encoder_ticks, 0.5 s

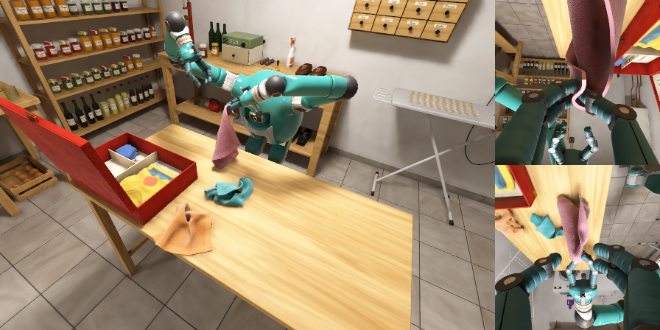R joints 144 64 -61 75 128 -99 -119, 504 -87 364, 4 52 -85, -100 2 -3, 41, tips 0 -30 145, 12 28 147, -12 28 146. L joints 160 77 -110 98 -15 55 34, 501 45 286, 0 -82 -57, 100 1 -1, 0, tips 0 8 146, 12 -5 147, -12 -6 148. Torso joints 331. Base. Camera 1251 550 714, -68 -37 -63, -51 86 5
3686,2779,1353,2905,3499,918,700,41,0,-30,145,12,28,147,-12,28,146,3872,2929,796,3164,1877,2670,2433,0,0,8,146,12,-5,147,-12,-6,148,331,0,0,2048

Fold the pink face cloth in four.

3611,2854,1394,2957,3555,987,670,41,0,-30,145,12,28,147,-12,28,146,3908,2870,831,3078,1783,2797,2539,0,0,-22,128,12,17,135,-12,18,134,330,0,0,2048
